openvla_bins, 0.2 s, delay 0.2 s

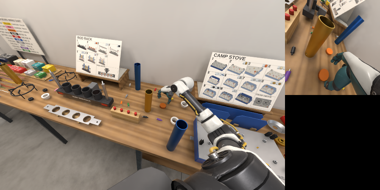R 159 32 796, -2 72 69, -68 -51 52, 67, tips 15 6 124, 24 87 125, 6 88 125, -10 40 66, -21 39 59. Base. Head -28 42. Camera 658, 1 -72 -69

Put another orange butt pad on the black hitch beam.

128 131 131 128 128 128 178 128 128 128 128 128 128 128 128 128 128 128 128 128 128 128 128 128 128 128 128
